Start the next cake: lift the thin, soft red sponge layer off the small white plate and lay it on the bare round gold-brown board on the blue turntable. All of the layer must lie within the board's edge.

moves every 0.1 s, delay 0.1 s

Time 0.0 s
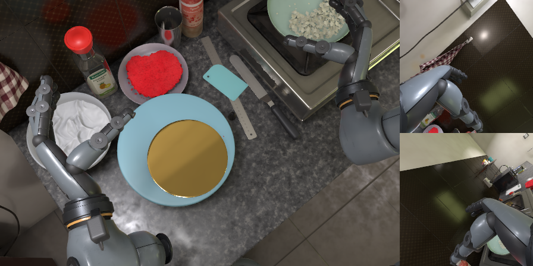C572 R548636343428507569568486572096t517487622i529606624m506607625r482607621e637677259 L461623298534501594594506466096t517513622i529394624m506393625r482393621e444702206

hold
R495501503501495503500
R488503507503488507500
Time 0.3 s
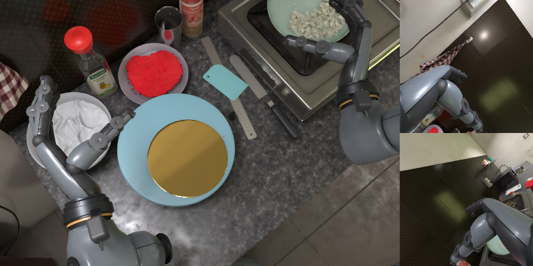C572 R547636343428507569567486572096t517487622i529606623m506607625r482607621e637677259 L461623298534501594594506466096t517513622i529394624m506393625r482393621e444702206

R486505511506482511500
R486505513508478514500
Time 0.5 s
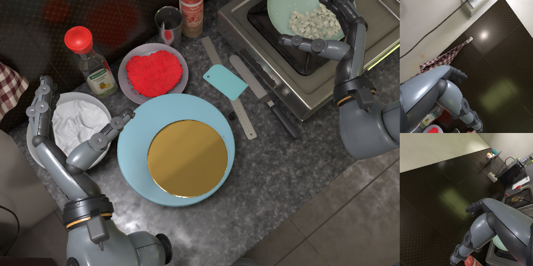C572 R544637344420500560560488579096t517487622i529606623m506607625r482607621e636679258 L461623298534501594594506466096t517513622i529394624m506393625r482393621e444702206

R487505512508474516500e493523494
R489506509508471518500e496512498
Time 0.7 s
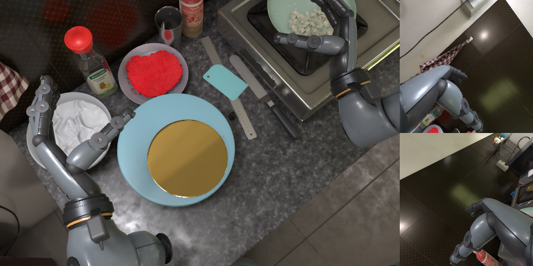C572 R540638347412488545547489588096t517487622i529606623m506607625r482607621e636683257 L461623298534501594594506466096t517513622i529394624m506393625r482393621e444702206

R493507505507470522500
R498508500505470523500
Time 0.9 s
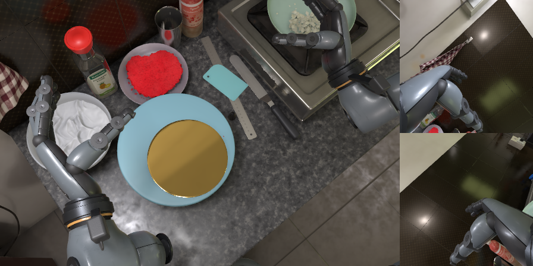C572 R538638348407473524528489595096t517487622i529606623m506607625r482607621e634686256 L461623298534501594594506466096t517513622i529394624m506393625r482393621e444702206

R500507496500470524500e505469513
R501506494495470524500e498483515
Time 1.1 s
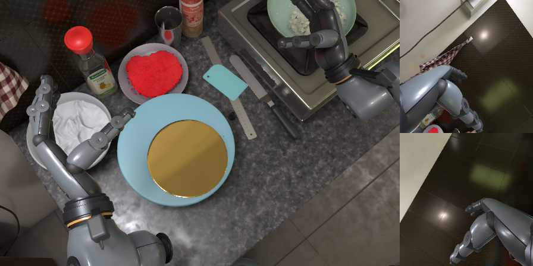C572 R538639346410457502508489599096t517487622i529606623m506607625r482607621e636679258 L461623298534501594594506466096t517513622i529394624m506393625r482393621e444702206

R500503494489472524500e494493515
R498500494484474523500
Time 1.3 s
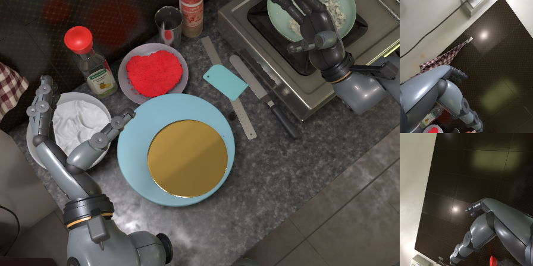C572 R538640345421441486487495599096t517487622i529606623m506607625r482607621e636675261 L461623298534501594594506466096t517513622i529394624m506393625r482393621e444702206

R496497494481474522500
R495496495479475521500
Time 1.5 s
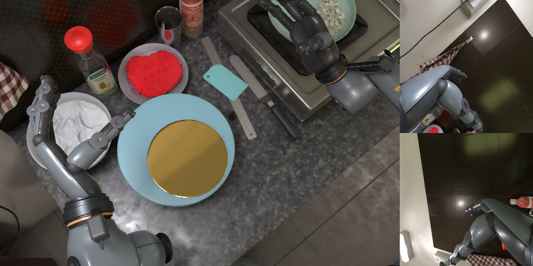C572 R538639343435426481468504595096t517487622i529606623m506607625r482607621e635674264 L461623298534501594594506466096t517513622i529394624m506393625r482393621e444702206

R495495496477476521500
R494495497476477521500
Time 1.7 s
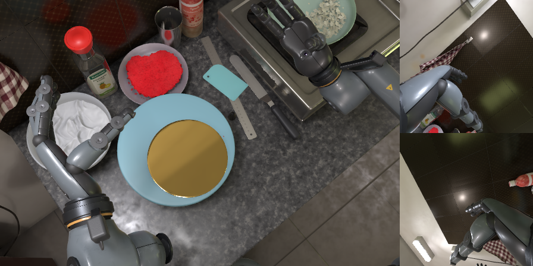C572 R538638342451414483449512585096t517487622i529606623m506607625r482607621e634674267 L461623298534501594594506466096t517513622i529394624m506393625r482393621e444702206

R493495498476477521500
R493496499476478522500
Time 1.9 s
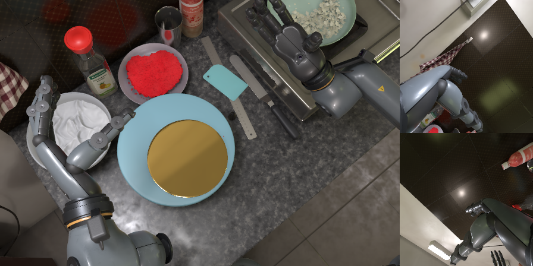C572 R537636342468406493433517572096t517487622i529606623m506607625r482607621e633675268 L461623298534501594594506466096t517513622i529394624m506393625r482393621e444702206

R492499500476479522500
R491500500475480522500
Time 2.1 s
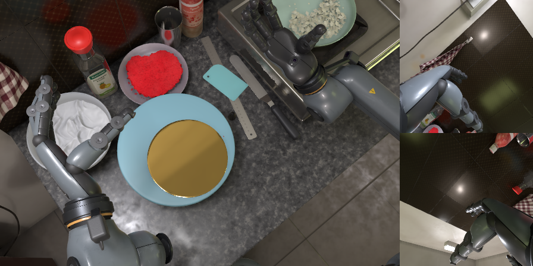C572 R536636343485401506419516557096t517487622i529606623m506607625r482607621e631677269 L461623298534501594594506466096t517513622i529394624m506393625r482393621e444702206

R490502502474483522500
R488506504472486520500
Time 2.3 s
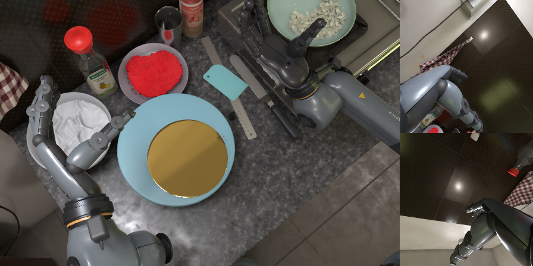C572 R534636343499403524410511541096t517487622i529606623m506607625r482607621e629681270 L461623298534501594594506466096t517513622i529394624m506393625r482393621e444702206

R486510506469489518500
R484515508466492515500
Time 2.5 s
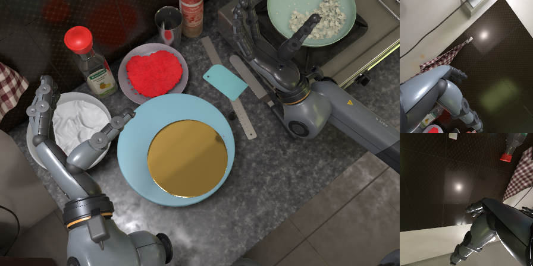C572 R532638346509411545405505530096t517487622i529606623m506607625r482607621e626687270 L461623298534501594594506466096t517513622i529394624m506393625r482393621e444702206

R480519508465493513500e468541496
R476524509465492511500e475521505
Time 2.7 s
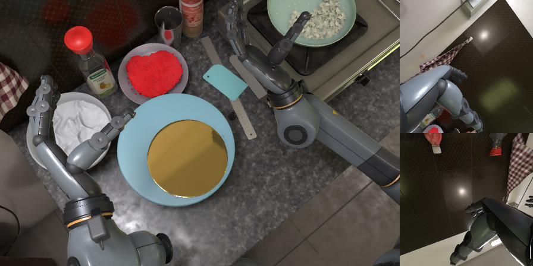C572 R529642348515427567403501524096t517487622i529606623m506607625r482607621e619698268 L461623298534501594594506466096t517513622i529394624m506393625r482393621e444702206

R475529511464493510500e483503515
R474534512463493510500e486494521
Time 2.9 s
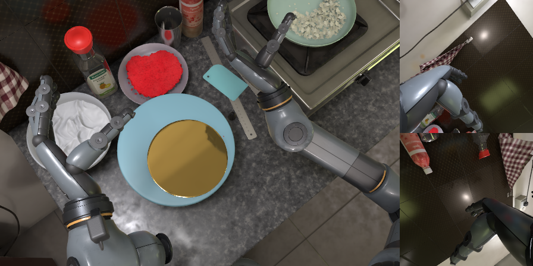C572 R523648351516449584402499517096t517487622i529606623m506607625r482607621e614703269 L461623298534501594594506466096t517513622i529394624m506393625r482393621e444702206

R473536513463494511500e485491524
R474536513463496512500
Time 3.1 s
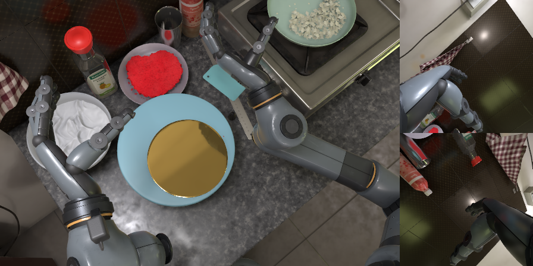C572 R517657354514475596401495513096t517487622i529606623m506607625r482607621e610702273 L461623298534501594594506466096t517513622i529394624m506393625r482393621e444702206

R474536511462496512500
R473535510461496511500
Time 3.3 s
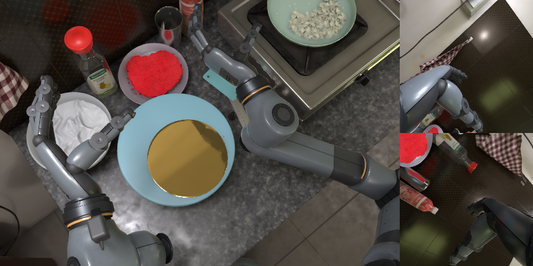C572 R511665357512503599401489512096t517487622i529606623m506607625r482607621e606701278 L461623298534501594594506466096t517513622i529394624m506393625r482393621e444702206

R473534509461497510500
R474534508461498510500
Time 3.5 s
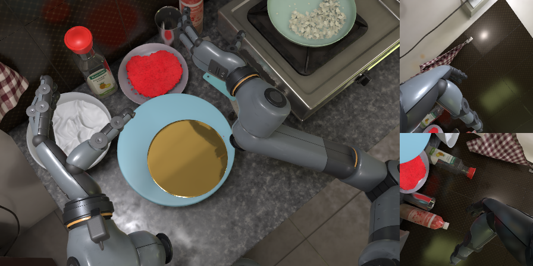C572 R505674359507532594402485513096t517487622i529606623m506607625r482607621e601700283 L461623298534501594594506466096t517513622i529394624m506393625r482393621e444702206

R475534507461499510500
R475532506461499509500
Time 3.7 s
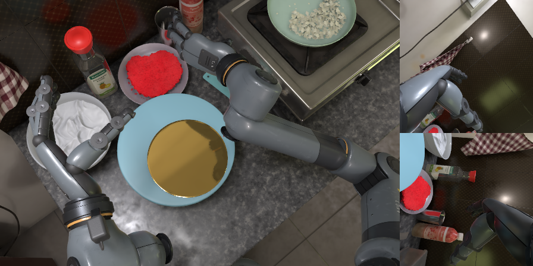C572 R499682360503558581403482516096t517487622i529606623m506607625r482607621e595699287 L461623298534501594594506466096t517513622i529394624m506393625r482393621e444702206

R476531504461500508500
R477531502461500508500
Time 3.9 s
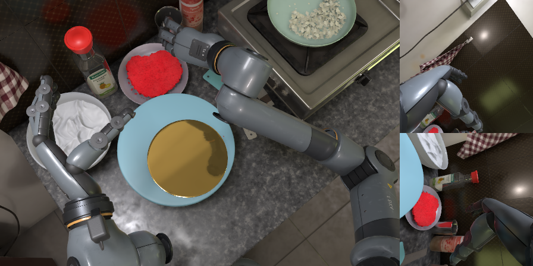C572 R494690360499579561404482521096t517487622i529606623m506607625r482607621e588698290 L461623298534501594594506466096t517513622i529394624m506393625r482393621e444702206

R479530501463501507500
R481529501465501506500
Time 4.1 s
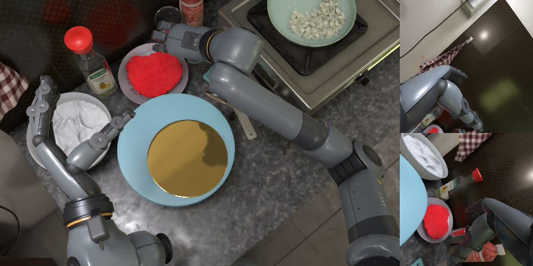C572 R488698360494593536405484527096t517487622i529606623m506607625r482607621e581697292 L461623298534501594594506466096t517513622i529394624m506393625r482393621e444702206

R483527501468502506500
R485525500471503505500
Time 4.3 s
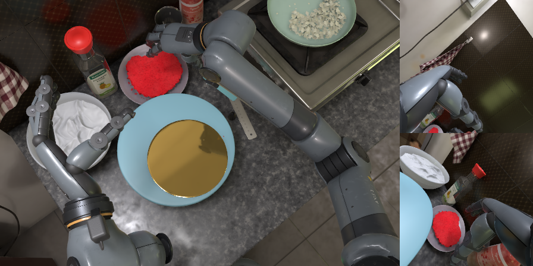C572 R484704359491599511406488531096t517487622i529606623m506607625r482607621e574696294 L461623298534501594594506466096t517513622i529394624m506393625r482393621e444702206

R488522500476503504500
R490518500481503503500
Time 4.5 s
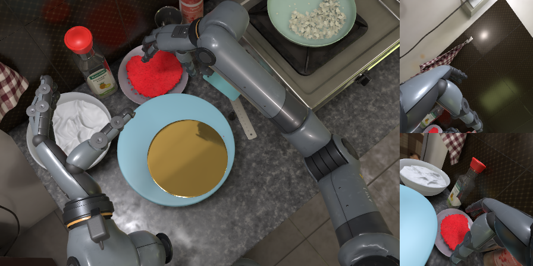C572 R481709358488599490407492535096t517487622i529606623m506607625r482607621e568695295 L461623298534501594594506466096t517513622i529394624m506393625r482393621e444702206

R493513500487502502500
hold
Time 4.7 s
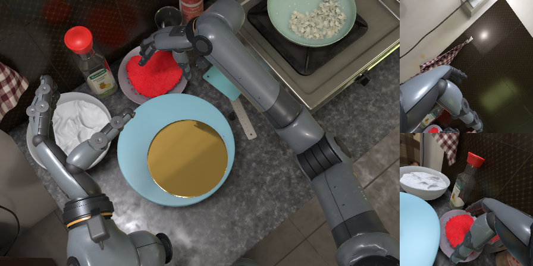C572 R479713358486596477408495538096t517487622i529606623m506607625r482607621e564693296 L461623298534501594594506466096t517513622i529394624m506393625r482393621e444702206

R500501500499501501500
hold
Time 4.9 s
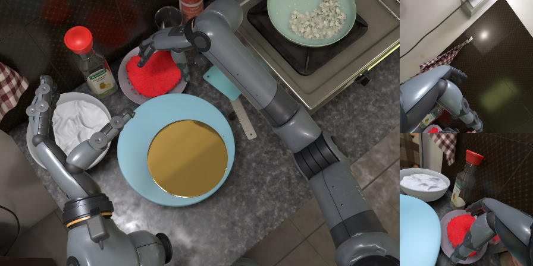C572 R478714358485596475408496538096t517487622i529606623m506607625r482607621e562693296 L461623298534501594594506466096t517513622i529394624m506393625r482393621e444702206

hold
R501511499
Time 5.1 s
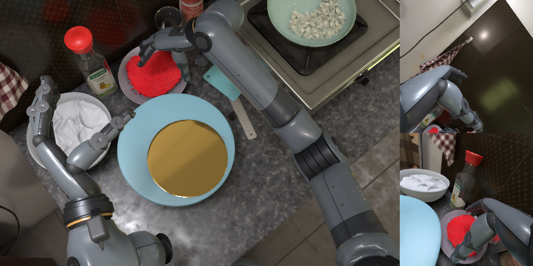C572 R478714358484595475408495539096t517487622i529606623m506607625r482607621e563693296 L461623298534501594594506466096t517513622i529394624m506393625r482393621e444702206

R501522498
R502528497
